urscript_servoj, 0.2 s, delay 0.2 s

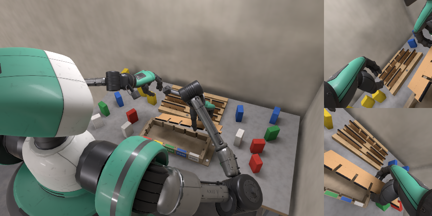R joints 36 46 -31 124 40 -107 46, 421 -216 145, -26 -9 -96, 96 -11 -25, 45, tips 15 16 124, 24 76 126, 6 76 125, -10 43 56, -22 42 51. L joints 68 42 -74 122 26 -63 60, 490 2 191, 31 -15 -94, -85 40 -35, 20, tips 15 -29 124, 23 -65 125, 6 -64 125, -10 -40 66, -22 -39 60. Torso joints 322. Base. Camera -146 -391 882, 59 34 -73, 42 -90 -8
servoj([0.6211, 0.8021, -0.5484, 2.1585, 0.6928, -1.8704, 0.8010]) # right
rq_move(135) # right
set_thumb([0.015, 0.016, 0.124]) # right
set_index([0.024, 0.076, 0.126]) # right
set_middle([0.006, 0.076, 0.125]) # right
set_ring([-0.010, 0.043, 0.056]) # right
set_little([-0.022, 0.042, 0.051]) # right
servoj([1.1796, 0.7369, -1.2969, 2.1318, 0.4581, -1.1005, 1.0387]) # left
rq_move(201) # left
set_thumb([0.015, -0.029, 0.124]) # left
set_index([0.023, -0.065, 0.125]) # left
set_middle([0.006, -0.064, 0.125]) # left
set_ring([-0.010, -0.040, 0.066]) # left
set_little([-0.022, -0.039, 0.060]) # left
set_torso([0.322])
set_base([0.000, 0.000, 0.0000])

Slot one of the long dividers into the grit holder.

servoj([0.8405, 0.7581, -0.6341, 1.8847, 0.9101, -1.9879, 0.9262]) # right
rq_move(175) # right
set_thumb([0.016, 0.030, 0.122]) # right
set_index([0.023, 0.069, 0.124]) # right
set_middle([0.006, 0.068, 0.123]) # right
set_ring([-0.010, 0.043, 0.055]) # right
set_little([-0.021, 0.042, 0.051]) # right
servoj([1.1770, 0.6219, -1.3112, 2.1012, 0.3746, -1.0878, 1.0661]) # left
set_thumb([0.015, -0.030, 0.124]) # left
set_middle([0.006, -0.063, 0.125]) # left
set_little([-0.021, -0.039, 0.059]) # left
